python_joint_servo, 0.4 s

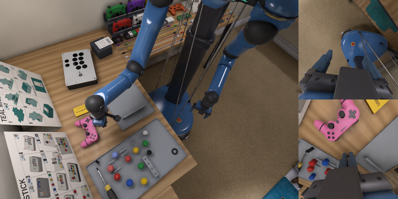R joints 3 29 85 0 -114 64, 593 -242 899, 0 1 -100, -92 -38 0, 8. L joints 0 -40 120 0 -79 0, 180 216 710, 0 0 -100, 0 -100 0, 94. Torso joints 665. Base. Camera 782 44 1734, -45 -15 -88, -45 89 8
right.servo_j([0.054, 0.503, 1.481, 0.007, -1.983, 1.125])
right.gripper.move(0.008)
left.servo_j([0.007, -0.702, 2.088, 0.001, -1.386, -0.007])
left.gripper.move(0.094)
torso.move(0.665)
base.move(0.000, 0.000, 0.000)

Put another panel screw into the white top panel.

right.servo_j([0.282, 0.500, 1.488, 0.002, -1.989, 0.789])
right.gripper.move(0.000)
left.servo_j([0.006, -0.702, 2.088, 0.000, -1.386, -0.006])
